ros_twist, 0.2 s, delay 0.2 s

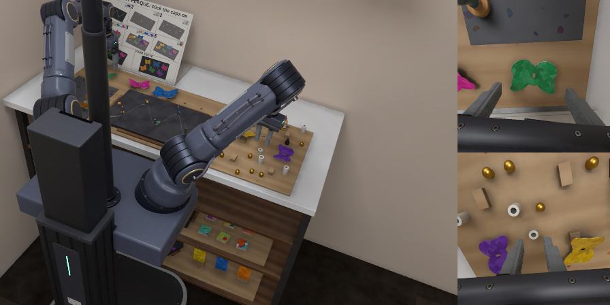R 447 -341 920, 0 0 -100, 18 98 0, 29. L 607 393 920, 0 0 -100, 14 99 1, 95. Base. Camera -795 -530 1905, 74 18 -65, 34 -93 13

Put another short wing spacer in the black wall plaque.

right_twist: {linear: {x: 0.005, y: -0.001, z: -0.095}, angular: {x: 0.00, y: 0.00, z: 0.00}}
right_gripper: {position: 0.029}
left_twist: {linear: {x: 0.000, y: 0.000, z: 0.000}, angular: {x: 0.00, y: 0.00, z: 0.00}}
left_gripper: {position: 0.095}
cmd_vel: {linear: {x: 0.000, y: 0.000}, angular: {z: 0.00}}
